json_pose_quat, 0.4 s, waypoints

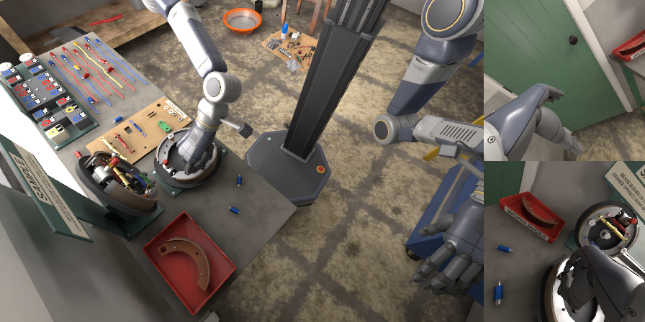R 523 -120 63, 1 1 -100, 99 -14 1, 0, tips 17 37 103, 19 56 105, 7 44 65, -9 41 58, -21 41 53. L 440 405 164, 30 0 -95, -95 0 -30, 96, tips 15 12 123, 21 -106 124, 4 -106 125, -13 -107 122, -28 -104 102. Base. Camera 700 138 640, -40 -27 -88, -59 81 2
{"right": {"position": [0.523, -0.120, 0.063], "rotation": [0.001, 0.756, 0.655, 0.006], "gripper": 0.000, "thumb": [0.017, 0.037, 0.103], "index": [0.019, 0.056, 0.105], "middle": [0.007, 0.044, 0.065], "ring": [-0.009, 0.041, 0.058], "little": [-0.021, 0.041, 0.053]}, "left": {"position": [0.440, 0.405, 0.164], "rotation": [0.105, -0.700, 0.698, -0.107], "gripper": 0.096, "thumb": [0.015, 0.012, 0.123], "index": [0.021, -0.106, 0.124], "middle": [0.004, -0.106, 0.125], "ring": [-0.013, -0.107, 0.122], "little": [-0.028, -0.104, 0.102]}, "base": [0.000, 0.000, 0.000]}

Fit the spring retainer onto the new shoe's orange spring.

{"right": {"position": [0.529, -0.144, 0.103], "rotation": [0.002, 0.756, 0.655, 0.003], "gripper": 0.004, "thumb": [0.017, 0.034, 0.106], "index": [0.018, 0.060, 0.107], "middle": [0.007, 0.043, 0.074], "ring": [-0.009, 0.040, 0.062], "little": [-0.021, 0.039, 0.056]}, "left": {"position": [0.443, 0.405, 0.163], "rotation": [0.105, -0.700, 0.698, -0.105]}}
